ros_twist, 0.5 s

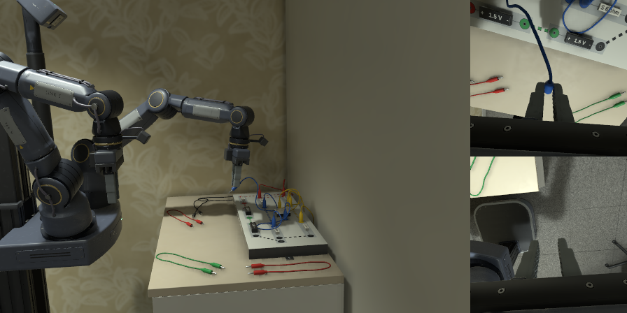R 247 -391 1066, 0 0 -100, 0 -100 0, 25. L 578 -21 985, -12 -2 -99, 19 -98 0, 11. Base. Camera 463 -1474 1371, 8 98 -20, 100 -9 -3

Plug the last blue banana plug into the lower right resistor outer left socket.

right_twist: {linear: {x: 0.000, y: 0.000, z: 0.000}, angular: {x: 0.00, y: 0.00, z: 0.00}}
right_gripper: {position: 0.025}
left_twist: {linear: {x: 0.137, y: -0.013, z: 0.075}, angular: {x: 0.03, y: -0.55, z: -0.46}}
left_gripper: {position: 0.000}
cmd_vel: {linear: {x: 0.000, y: 0.000}, angular: {z: 0.000}}
